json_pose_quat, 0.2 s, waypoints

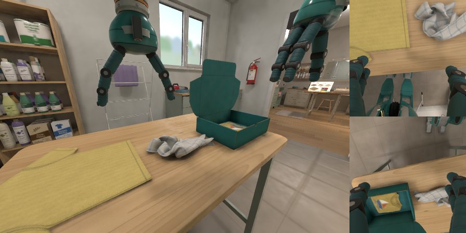R 331 -409 276, 0 0 -100, 0 100 0, 126, tips 0 -75 146, 12 74 147, -12 74 147. L 467 -75 231, 0 0 -100, 0 -100 0, 126, tips 0 75 145, 12 -74 147, -12 -74 147. Base. Head -24 17. Camera 193 -38 264, 87 -39 -30, -41 -91 0
{"right": {"position": [0.331, -0.409, 0.276], "rotation": [0.001, 0.000, 1.000, 0.000], "gripper": 0.126, "thumb": [0.000, -0.075, 0.146], "index": [0.012, 0.074, 0.147], "middle": [-0.012, 0.074, 0.147]}, "left": {"position": [0.467, -0.075, 0.231], "rotation": [0.000, 1.000, 0.000, 0.001], "gripper": 0.126, "thumb": [0.000, 0.075, 0.145], "index": [0.012, -0.074, 0.147], "middle": [-0.012, -0.074, 0.147]}, "base": [0.000, 0.000, 0.000], "head": [-0.421, 0.300]}

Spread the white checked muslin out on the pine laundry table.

{"right": {"position": [0.331, -0.409, 0.277]}, "left": {"position": [0.467, -0.075, 0.232], "rotation": [0.000, 1.000, 0.001, 0.001]}, "base": [0.002, -0.004, 0.003]}
